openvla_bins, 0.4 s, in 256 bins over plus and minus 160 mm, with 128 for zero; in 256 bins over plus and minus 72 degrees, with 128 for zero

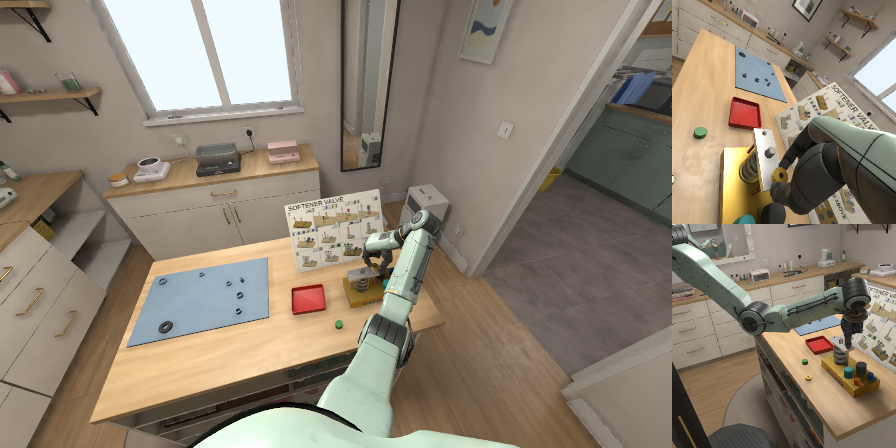R 143 149 873, 1 74 67, -90 -28 33, 10, tips 19 36 148, 21 76 150, 8 54 76, -14 51 68. Camera 860, -1 -75 -67

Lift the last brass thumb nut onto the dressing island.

128 127 128 127 128 128 0 128 128 128 128 128 128 128 128 128 128 128 128
